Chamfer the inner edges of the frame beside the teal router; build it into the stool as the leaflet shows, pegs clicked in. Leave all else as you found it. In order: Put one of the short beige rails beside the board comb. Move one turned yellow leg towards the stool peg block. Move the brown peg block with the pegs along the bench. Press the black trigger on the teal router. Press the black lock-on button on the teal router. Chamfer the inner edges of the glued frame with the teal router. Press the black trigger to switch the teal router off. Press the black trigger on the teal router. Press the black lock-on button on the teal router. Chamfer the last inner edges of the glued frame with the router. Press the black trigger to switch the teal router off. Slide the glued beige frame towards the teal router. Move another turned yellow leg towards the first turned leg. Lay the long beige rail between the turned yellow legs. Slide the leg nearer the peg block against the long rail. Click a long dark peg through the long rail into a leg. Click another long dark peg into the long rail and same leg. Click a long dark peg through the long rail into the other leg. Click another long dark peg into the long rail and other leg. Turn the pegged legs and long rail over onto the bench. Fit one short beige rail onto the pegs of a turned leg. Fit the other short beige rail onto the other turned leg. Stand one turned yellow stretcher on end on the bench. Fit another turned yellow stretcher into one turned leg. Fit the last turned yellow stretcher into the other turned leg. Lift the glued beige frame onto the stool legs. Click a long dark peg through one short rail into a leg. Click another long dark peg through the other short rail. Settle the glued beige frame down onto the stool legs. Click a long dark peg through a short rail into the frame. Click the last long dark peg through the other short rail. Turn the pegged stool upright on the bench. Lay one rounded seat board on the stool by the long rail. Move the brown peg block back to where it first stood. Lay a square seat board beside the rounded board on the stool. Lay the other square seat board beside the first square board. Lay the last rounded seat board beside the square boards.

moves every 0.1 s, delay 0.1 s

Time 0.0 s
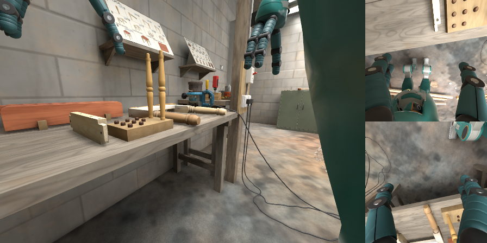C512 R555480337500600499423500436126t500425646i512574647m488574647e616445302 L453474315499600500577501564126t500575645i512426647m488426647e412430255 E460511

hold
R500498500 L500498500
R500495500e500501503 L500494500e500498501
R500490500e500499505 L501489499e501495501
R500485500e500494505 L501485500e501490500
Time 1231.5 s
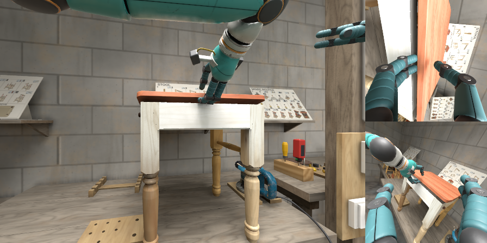C500 R581454316415492552551460577126t500425646i512574647m488574646e603525264 L518476351475542587492409542031t500524646i512476647m488476647e460455284 E498500

L501500496i500503499m500502500
L500501496i500503499
L500501496
L500502496i500501500m500503499
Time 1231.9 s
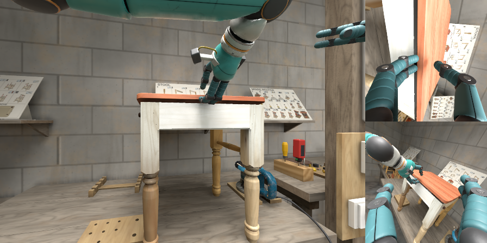C500 R581454316415492552551460577126t500425646i512574647m488574646e603524264 L519476349475542587492409542030t500524646i512478646m488475647e460455284 E498500

L501501495i500499500
L501500493m500504498
L502499489m500502499
L502496487m500499500
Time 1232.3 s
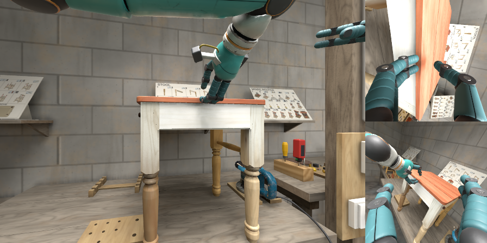C500 R581454316415492552551460577126t500425646i512574647m488574646e603524264 L519477347475542587492409542029t500524646i512478646m488478646e460455284 E498500

L503489487m500499501
L503483488
L502477489
L501473490e502477492
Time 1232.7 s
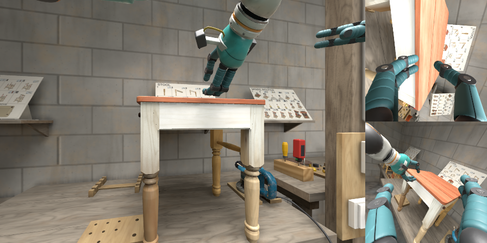C500 R581454316415492552551460577126t500425646i512574647m488574646e603525264 L520471341475542587492409542030t500524646i512477646m488477647e460452283 E498500

L501475492e502473490
L501481494e502481492
L501491497
hold
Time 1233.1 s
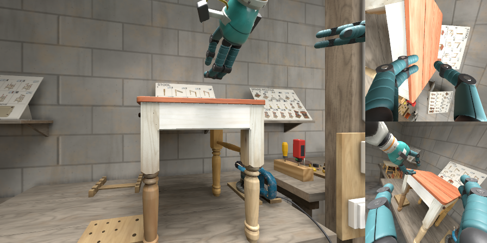C500 R581454316415492552551460577126t500425646i512574647m488574646e603525264 L521462338475542587492409542030t500524646i512477646m488477647e461443280 E498500

L500501500
hold
hold
hold
L500497494500503500500t500508500i500491500m500492500e494492498
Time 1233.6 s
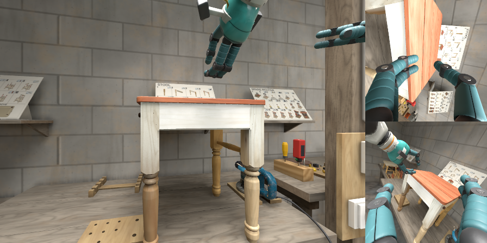C500 R581455316415492552551460577126t500425646i512574647m488574646e603525264 L521462338475542587492409542030t500524646i512477646m488477647e461443280 E498500

L500494488500506500500t500517500i500483500m500483500e488484495
L499491483500508500500t500521500i500479500m500479500
L500489479500510500500
L500491479500511500500
